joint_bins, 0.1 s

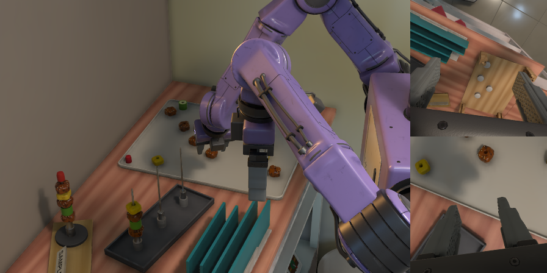R joints 147 -1 9 117 -48 -50 -35, 477 -297 135, 16 -52 -84, -96 -29 0, 48. L joints 152 49 70 116 94 124 -159, 342 164 402, 0 0 -100, 0 100 0, 94. Torso joints 818. Base. Camera 313 1070 1089, 11 -82 -56, -99 -11 -3

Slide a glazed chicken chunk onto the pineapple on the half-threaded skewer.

119 133 119 118 131 129 126 131 128 128 128 128 128 128 128 255 128 128 128 128
